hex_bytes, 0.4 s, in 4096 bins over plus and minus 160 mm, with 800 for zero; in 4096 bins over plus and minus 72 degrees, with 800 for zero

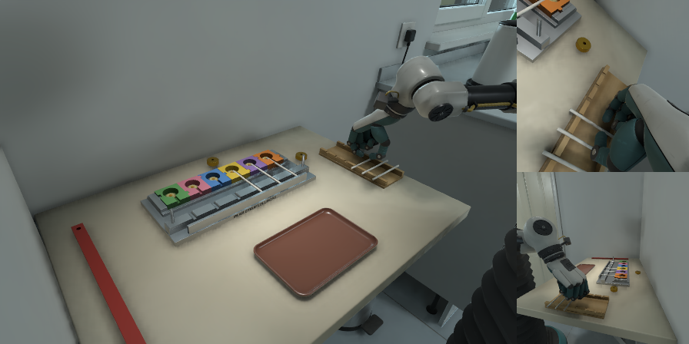R 278 399 710, 12 98 -16, -61 20 77, 6, tips 17 31 106, 18 63 108, 6 43 74, -10 40 66, -21 39 60. Base. Camera 425, 1 53 85, 100 -2 0

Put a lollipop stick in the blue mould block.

80381282A800800800F958018328018097CF801800800800800800800800800800800800800
